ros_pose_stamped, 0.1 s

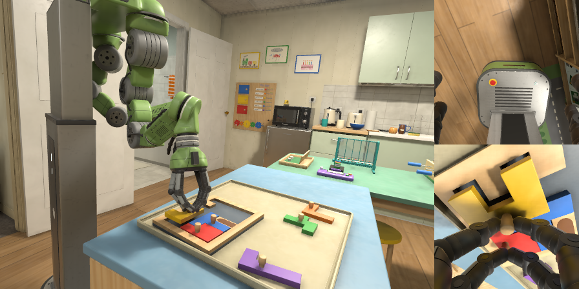R 51 -541 69, -7 -30 -95, 97 -23 1, 9, tips 18 -12 146, 18 14 146, -18 6 146, -18 -5 146. L 384 51 47, 0 0 -100, 0 -100 0, 126, tips 18 74 147, 18 -74 147, -18 -74 147, -18 74 147. Base. Camera -288 -1004 331, 65 74 -17, 75 -65 7
right_pose: {position: {x: 0.0513, y: -0.5415, z: 0.0694}, orientation: {x: 0.776, y: 0.612, z: -0.120, w: 0.098}}
right_gripper: {position: 0.0094}
right_thumb: {thumb_x: 0.0184, thumb_y: -0.0119, thumb_z: 0.1461}
right_index: {index_x: 0.0184, index_y: 0.0135, index_z: 0.1461}
right_middle: {middle_x: -0.0184, middle_y: 0.0063, middle_z: 0.1457}
right_ring: {ring_x: -0.0184, ring_y: -0.0045, ring_z: 0.1460}
left_pose: {position: {x: 0.3842, y: 0.0511, z: 0.0474}, orientation: {x: -1.000, y: 0.000, z: 0.001, w: 0.000}}
left_gripper: {position: 0.1261}
left_thumb: {thumb_x: 0.0184, thumb_y: 0.0740, thumb_z: 0.1466}
left_index: {index_x: 0.0184, index_y: -0.0741, index_z: 0.1465}
left_middle: {middle_x: -0.0184, middle_y: -0.0741, middle_z: 0.1465}
left_ring: {ring_x: -0.0184, ring_y: 0.0741, ring_z: 0.1465}
base: {forward: 0.0000, left: 0.0000, turn_left: 0.000}

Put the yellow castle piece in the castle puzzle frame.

right_pose: {position: {x: 0.0509, y: -0.5410, z: 0.0688}, orientation: {x: 0.778, y: 0.608, z: -0.121, w: 0.097}}
right_gripper: {position: 0.0000}
right_thumb: {thumb_x: 0.0184, thumb_y: -0.0013, thumb_z: 0.1416}
right_index: {index_x: 0.0184, index_y: -0.0022, index_z: 0.1395}
right_middle: {middle_x: -0.0184, middle_y: -0.0082, middle_z: 0.1390}
right_ring: {ring_x: -0.0184, ring_y: 0.0108, ring_z: 0.1382}
left_pose: {position: {x: 0.3843, y: 0.0509, z: 0.0474}, orientation: {x: -1.000, y: 0.000, z: 0.000, w: 0.000}}
